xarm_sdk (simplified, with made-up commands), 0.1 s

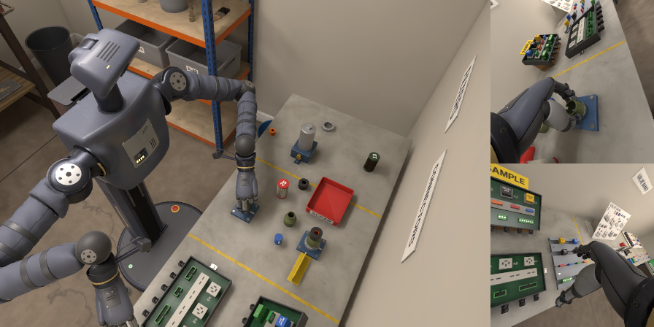R 402 -401 238, 0 0 -100, 77 -64 0, 96, tips 15 -12 123, 21 106 124, 4 106 125, -13 107 122, -28 104 102. L 435 98 47, 15 -5 -99, -43 90 -11, 28, tips 15 -26 124, 24 -68 125, 6 -70 125, -10 -43 56, -22 -42 51. Base. Camera 738 -434 1141, -29 51 -81, 87 50 0
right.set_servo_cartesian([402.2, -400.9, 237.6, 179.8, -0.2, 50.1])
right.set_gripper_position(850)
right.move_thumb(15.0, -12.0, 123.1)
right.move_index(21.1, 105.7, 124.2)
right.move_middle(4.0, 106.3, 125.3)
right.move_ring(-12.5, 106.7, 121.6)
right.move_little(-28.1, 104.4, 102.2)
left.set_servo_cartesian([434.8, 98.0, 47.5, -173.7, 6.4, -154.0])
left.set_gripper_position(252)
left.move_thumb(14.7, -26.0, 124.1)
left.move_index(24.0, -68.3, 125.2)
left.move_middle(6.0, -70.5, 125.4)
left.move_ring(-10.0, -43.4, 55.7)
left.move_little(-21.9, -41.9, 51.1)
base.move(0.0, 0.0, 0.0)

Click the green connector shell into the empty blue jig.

right.set_servo_cartesian([402.3, -401.0, 237.4, 179.8, -0.2, 50.1])
left.set_servo_cartesian([434.9, 97.9, 44.4, -173.6, 6.5, -154.0])
left.set_gripper_position(115)
left.move_thumb(16.2, -48.0, 117.1)
left.move_index(22.5, -59.3, 122.7)
left.move_middle(6.0, -59.5, 121.9)
left.move_ring(-10.3, -42.8, 55.6)
left.move_little(-21.3, -41.5, 51.2)
base.move(-0.1, 0.0, 0.0)
